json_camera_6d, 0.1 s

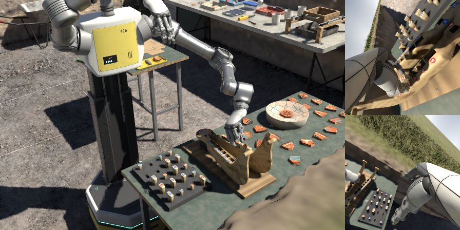R -36 -305 1377, 4 85 52, 48 44 -76, 104, tips 9 -10 133, 25 112 135, 7 113 135, -11 113 131. L 293 123 1615, 30 94 18, 76 -35 55, 16, tips 15 -28 134, 17 -73 136, 7 -47 75, -11 -43 68. Base. Camera 1055, -5 -85 -52
{"right": {"position": [-0.036, -0.305, 1.377], "rotation": [0.876, -0.283, 0.392, 0.481, 0.438, -0.760], "gripper": 0.104, "thumb": [0.009, -0.010, 0.133], "index": [0.025, 0.112, 0.135], "middle": [0.007, 0.113, 0.135], "ring": [-0.011, 0.113, 0.131]}, "left": {"position": [0.293, 0.123, 1.615], "rotation": [-0.574, 0.030, 0.818, 0.761, -0.349, 0.547], "gripper": 0.016, "thumb": [0.015, -0.028, 0.134], "index": [0.017, -0.073, 0.136], "middle": [0.007, -0.047, 0.075], "ring": [-0.011, -0.043, 0.068]}, "base": [0.000, 0.000, 0.000]}

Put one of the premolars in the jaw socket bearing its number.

{"right": {"position": [-0.036, -0.305, 1.377], "rotation": [0.876, -0.283, 0.391, 0.481, 0.438, -0.760], "gripper": 0.104, "thumb": [0.009, -0.010, 0.133], "index": [0.025, 0.112, 0.135], "middle": [0.007, 0.113, 0.135], "ring": [-0.011, 0.113, 0.131]}, "left": {"position": [0.294, 0.121, 1.614], "rotation": [-0.574, 0.030, 0.818, 0.761, -0.349, 0.547], "gripper": 0.016, "thumb": [0.015, -0.028, 0.134], "index": [0.017, -0.072, 0.136], "middle": [0.007, -0.047, 0.077], "ring": [-0.011, -0.044, 0.071]}, "base": [0.000, 0.000, 0.000]}
